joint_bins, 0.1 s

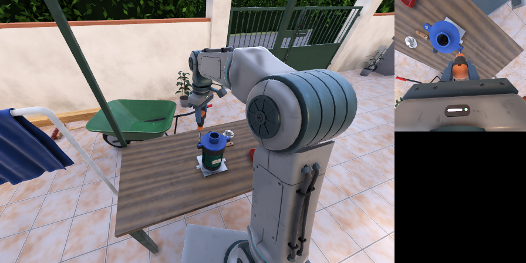R joints -22 15 3 87 -1 78 -37, 500 202 382, 1 -1 -100, -89 46 -1, 31. Torso joints 473. Base. Head 7 42. Camera 6 160 751, 73 9 -67, 12 -99 0

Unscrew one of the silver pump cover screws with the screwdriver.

133 128 134 128 126 127 84 51 128 128 128 128 128 128
